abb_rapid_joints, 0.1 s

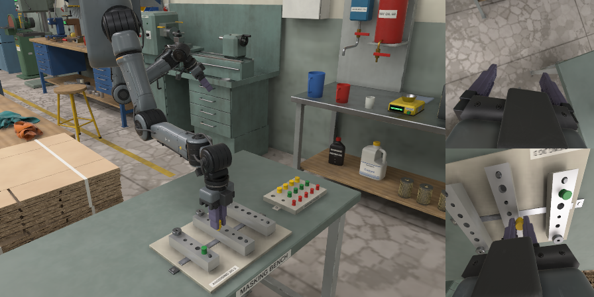R joints 8 17 65 76 3 -95 -11, 237 -707 903, 0 1 -100, -86 -51 -1, 17. L joints -9 -5 4 135 -45 -92 38, 430 202 1084, 57 0 -83, 0 -100 0, 94. Torso joints 577. Base. Camera 11 -1596 1526, 24 89 -39, 96 -27 -2
T_ROB_R: MoveAbsJ [7.9,17.4,65.4,76.2,3.5,-95.5,-10.5], vmax, fine, tool0;
T_ROB_R: g_MoveTo 16.9;
T_ROB_L: MoveAbsJ [-9.3,-5.5,4.2,135.2,-45.0,-91.7,38.3], vmax, fine, tool0;
T_ROB_L: g_MoveTo 94.0;
Set_torso [577.2];
Set_base [0.0,0.0,0.0];

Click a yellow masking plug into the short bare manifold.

T_ROB_R: MoveAbsJ [6.6,21.0,71.0,72.0,1.9,-94.1,-14.0], vmax, fine, tool0;
T_ROB_R: g_MoveTo 0.0;
T_ROB_L: MoveAbsJ [-9.3,-5.4,4.2,135.2,-45.0,-91.8,38.4], vmax, fine, tool0;
